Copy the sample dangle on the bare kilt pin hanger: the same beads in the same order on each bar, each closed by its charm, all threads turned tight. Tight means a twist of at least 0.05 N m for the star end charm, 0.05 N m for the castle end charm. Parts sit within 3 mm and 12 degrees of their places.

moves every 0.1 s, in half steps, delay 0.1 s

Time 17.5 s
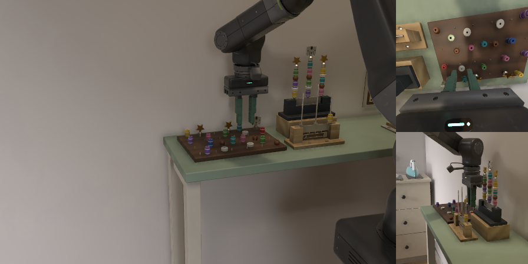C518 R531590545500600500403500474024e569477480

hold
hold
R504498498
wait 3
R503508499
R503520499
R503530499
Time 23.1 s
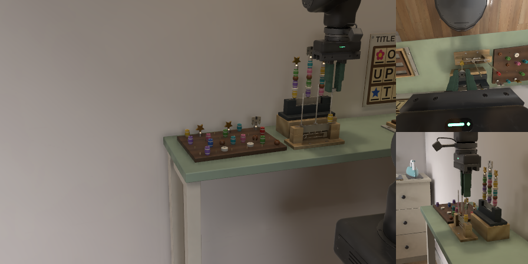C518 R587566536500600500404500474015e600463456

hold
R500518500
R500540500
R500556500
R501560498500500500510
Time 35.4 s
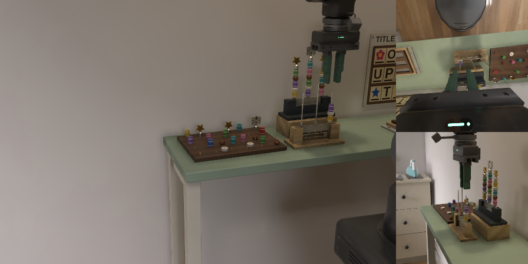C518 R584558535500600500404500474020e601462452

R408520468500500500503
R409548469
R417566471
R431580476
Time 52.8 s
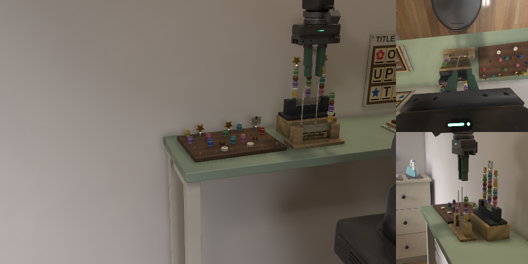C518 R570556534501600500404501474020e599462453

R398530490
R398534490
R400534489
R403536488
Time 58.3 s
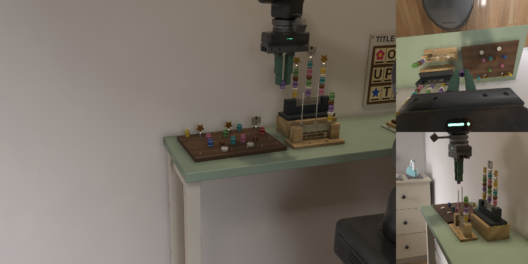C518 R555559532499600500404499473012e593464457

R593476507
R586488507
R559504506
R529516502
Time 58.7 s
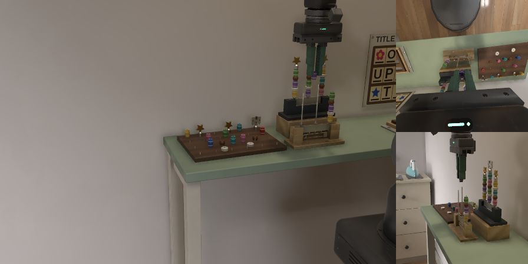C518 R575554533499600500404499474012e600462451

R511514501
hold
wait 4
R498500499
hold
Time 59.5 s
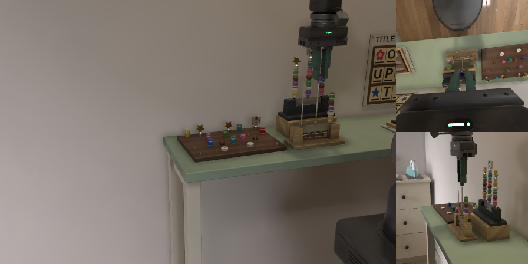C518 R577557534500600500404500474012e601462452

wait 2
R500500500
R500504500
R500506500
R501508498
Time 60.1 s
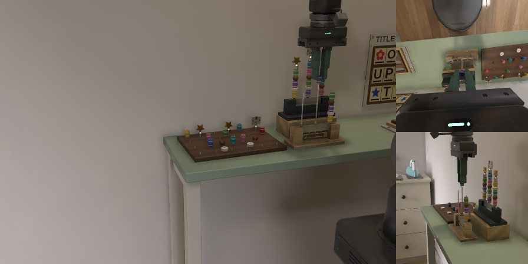C518 R576557534500600500404500474012e600462452

R501508498
hold
hold
hold
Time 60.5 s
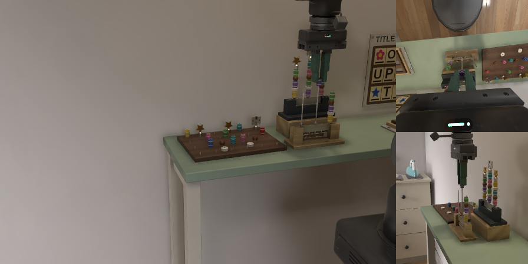C518 R576559534500600500404500474012e600462453

R501516498
R501536498
R500558500
R500570500
R500568500
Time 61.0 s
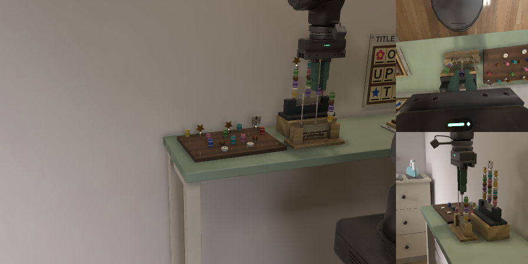C518 R577566533500600500404500474012e598463456

R501560498500500500510
R501542498500500500508
R500522500
R501508498
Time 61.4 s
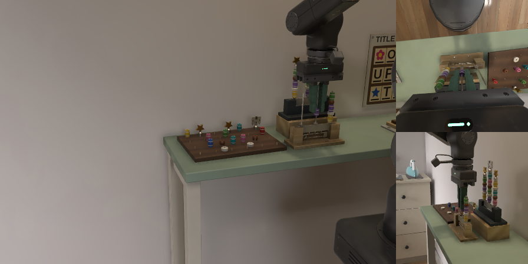C518 R576579534500600499404500474012e595464463

hold
hold
hold
hold
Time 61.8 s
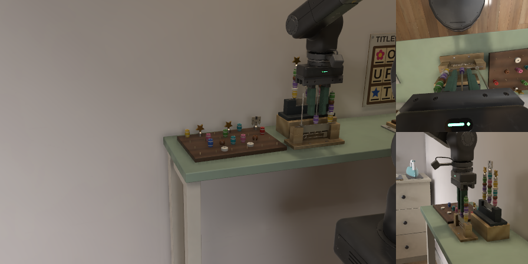C518 R576581534500600500404500474022e594465464

hold
hold
R500482500
R500460500
R501434498
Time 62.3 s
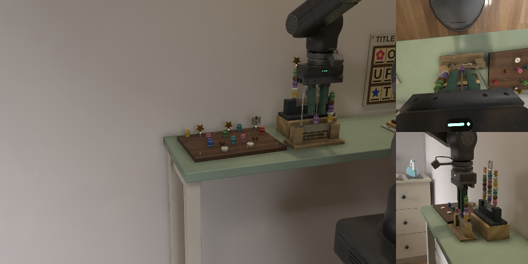C518 R576579534500600499404500474020e595464463

R501414498500502500500
R501404498500504500500
R497406498500506500500
R474426492500506500500
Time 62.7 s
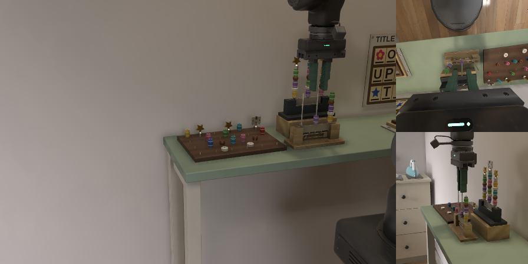C518 R576559533500600500403500476020e600462452

R448454486500506500500
R430498481500506500500
R424536480500506500505
R426558481
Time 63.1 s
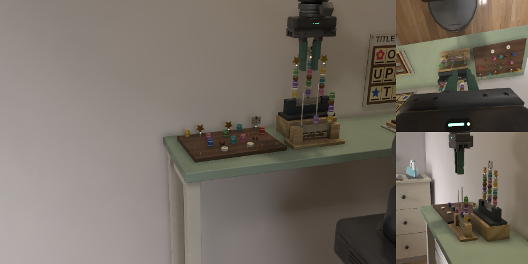C518 R564553530500600500402500480020e598462452

R430564481499504502500
R435568481499506502500
R436570482500506500500
R436572482502506501500
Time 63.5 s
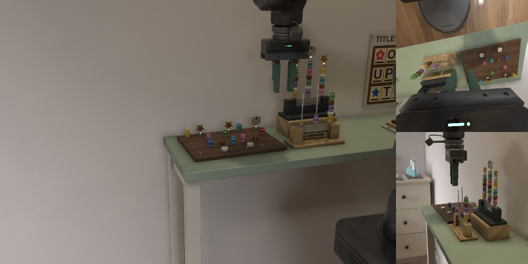C518 R551565527501600500401501483025e592464457

R439572481501506503500
R444570484501506503500
R452566487499506502500
R468550491
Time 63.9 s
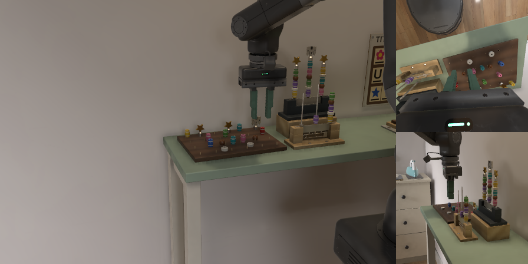C518 R537582523501600500401501488025e580467463

R482532495502502501500
R495514497502502501500
hold
R503498499
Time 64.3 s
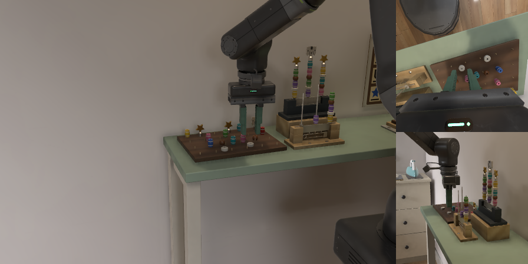C518 R532590522500600500400500491025e574470467

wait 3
R503498499
hold
hold
R503510499
R503522499
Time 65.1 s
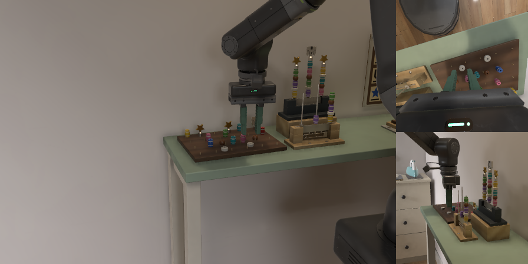C518 R532590522500600500400500490025e574470467

R503530499
R503532499
R503524499
R501510498500500500487
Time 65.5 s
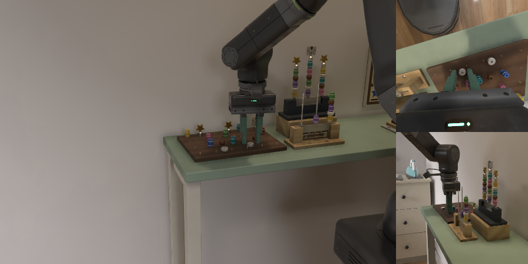C518 R532597522500600500400500490025e571472469

R501502498
R503502499
hold
hold
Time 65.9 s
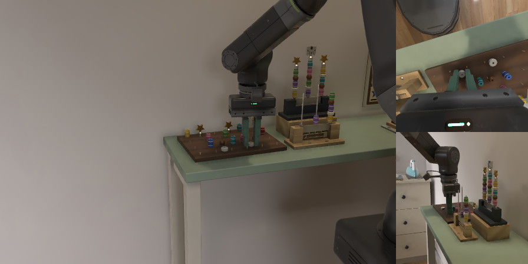C518 R532598522500600500400500490015e570472470

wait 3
R500482500
R504462500
R520440502
R537428507500496500500
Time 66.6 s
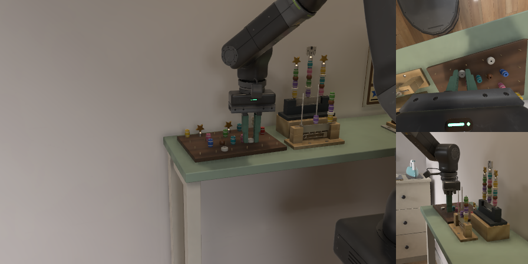C518 R532594522500600500400500490016e572471468

R550424513500494500500
R558428515500494500500
R563432515498492499500
R567436515498492499500
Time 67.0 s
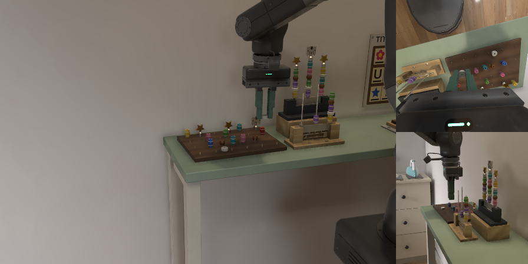C518 R542578525500600500401500487016e584466461

R569438516501494498500
R571442517501492498500
R574446519500492500500
R576452520500492500500
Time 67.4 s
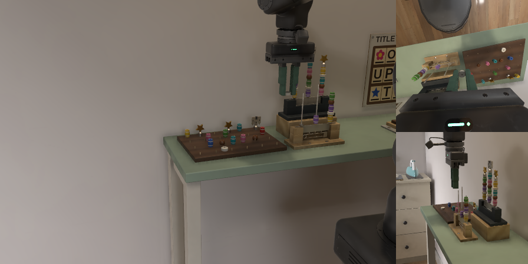C518 R557564528500600500402500481016e595463455

R577466519501492498500
R571482517501494498500
R549502512501496498500
R522516506499496497500
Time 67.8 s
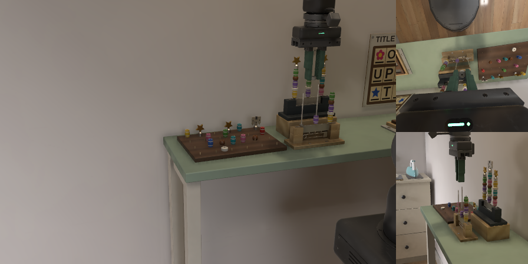C518 R574556533499600500403500475016e600462451

R506514501
hold
hold
hold
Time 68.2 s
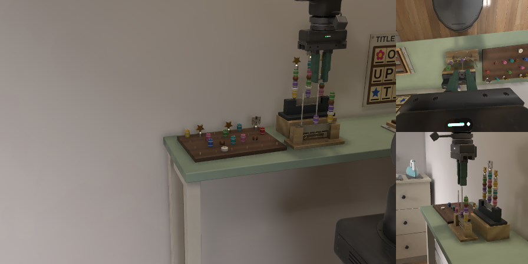C518 R577559533501600500404501474016e600462453

R499502497
R499506497
R500508500
R500508500501500503500
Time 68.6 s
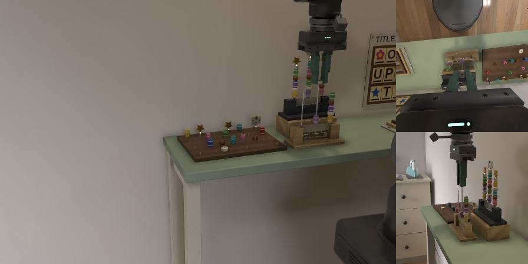C518 R577560533501600500404501474016e600462453

R500508500
hold
R501500498
hold
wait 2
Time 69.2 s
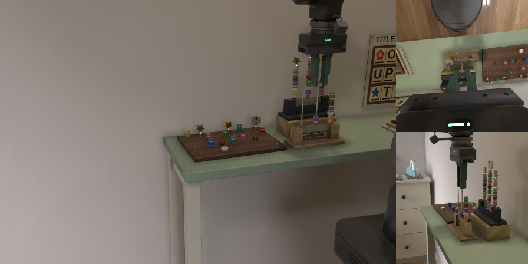C518 R577561533500600500404500474016e600462453

hold
R498500499
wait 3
R501514498
R501532498
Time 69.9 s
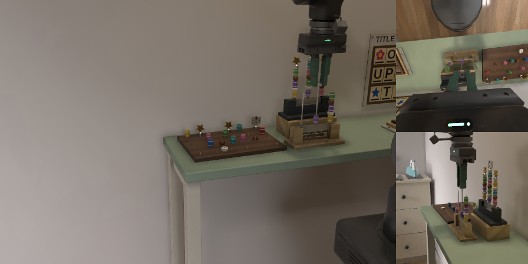C518 R576561533500600500404500474016e600462453

R500552500
R500562500
R501562498
R501554498500500500510
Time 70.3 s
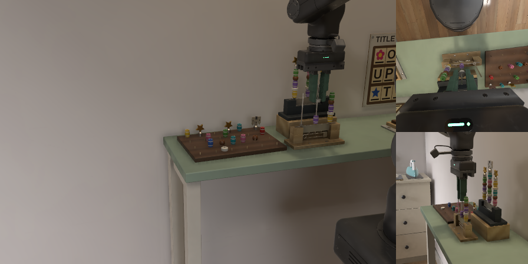C518 R576573533500600500404500474016e597463458

R501536498500500500508
R501518498
R500506500
hold
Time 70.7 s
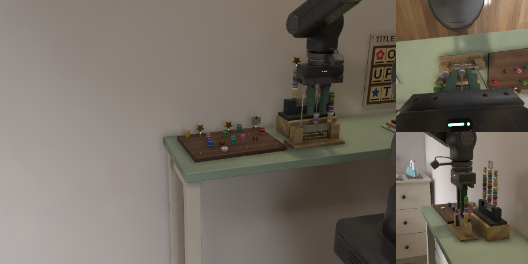C518 R576580533500600500404500474024e595464463

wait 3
R501500498
hold
hold
R501480498
R501456498
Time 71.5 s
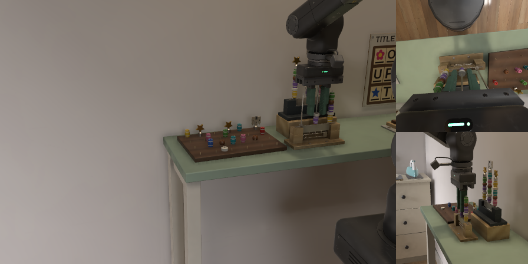C518 R576581533500600500404500474024e595464463

R501426498
R500404500500500500497
R498394499
R491400500
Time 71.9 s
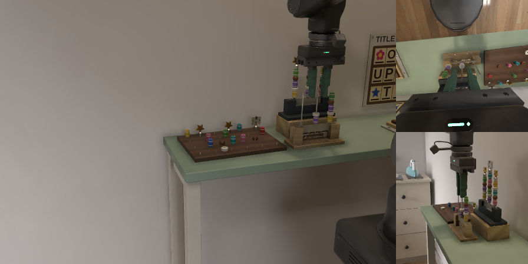C518 R576566533500600500404500474024e599463455

R458432506
R421472510
R404512510
R404538510
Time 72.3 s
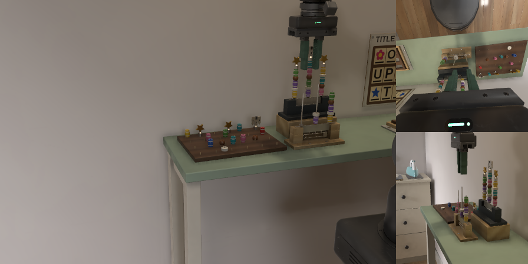C518 R564551535500600500404500474021e597463455

R406552511
R411560511
R414564509
R415566507
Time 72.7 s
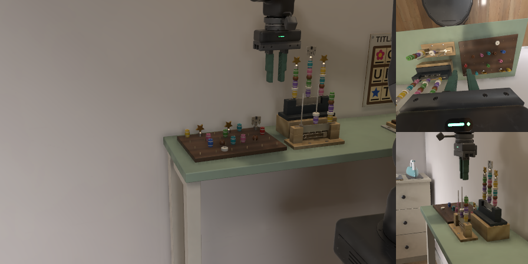C518 R546561537500600500404500474021e588465463

R417568508
R419572509
R426570508
R434566506
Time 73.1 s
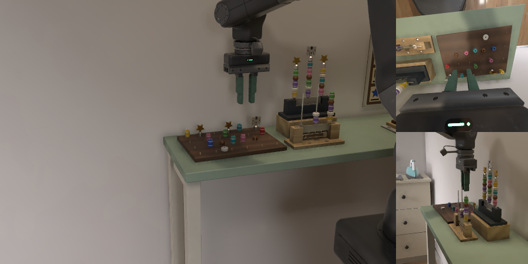C518 R528576539500600500404500474021e573472472

R454550504
R476532502
R492514502
hold
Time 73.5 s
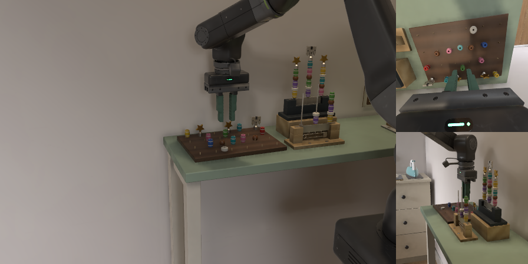C518 R517587540500600500404500474021e563478478

R501498498
hold
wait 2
R505498499
hold
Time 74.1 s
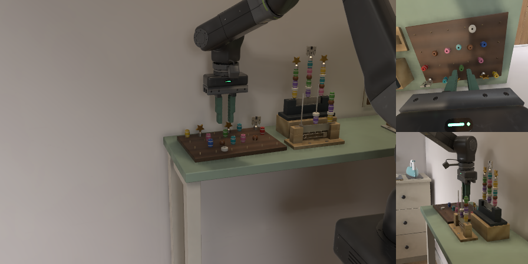C518 R517588540500600500404500474021e563478478

hold
hold
R503508499
R503520499
R503528499
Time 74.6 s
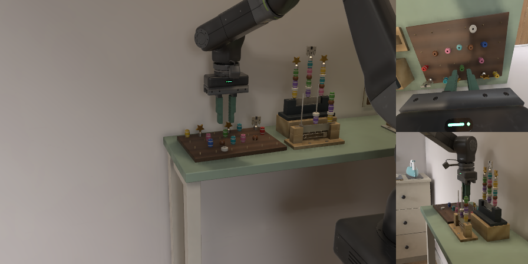C518 R517588540500600500404500474021e563478478

R504530498
R504524498
R503512499501500498488
hold
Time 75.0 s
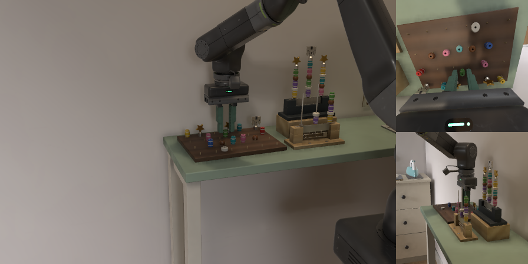C518 R517595540500600500404500474021e561480480

R501500498
hold
hold
hold
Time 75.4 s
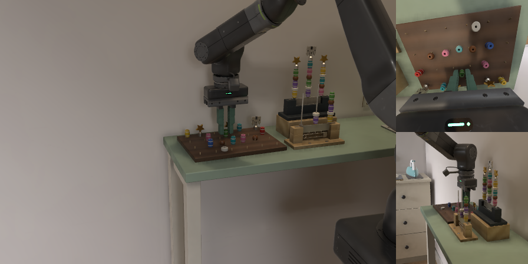C518 R517596540501600500404501474012e560481481

hold
R503498499501500503496
hold
R503498499500500500500
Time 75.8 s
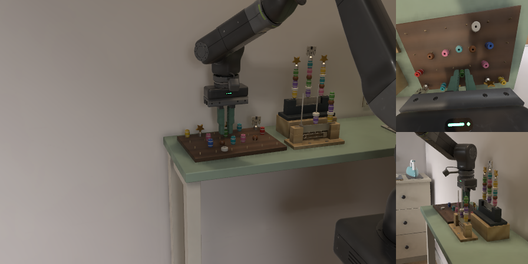C518 R517596540500600500404500474013e560481480

hold
hold
R506480497
R516460496
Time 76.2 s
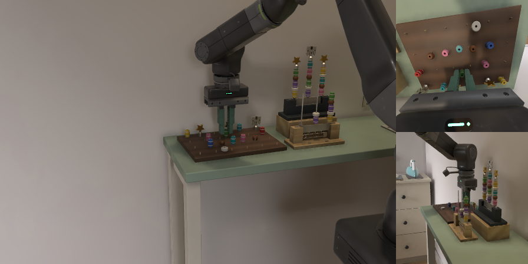C518 R517596540500600500404500474013e560481481

R540438495
R562426492
R575424490
R580428488
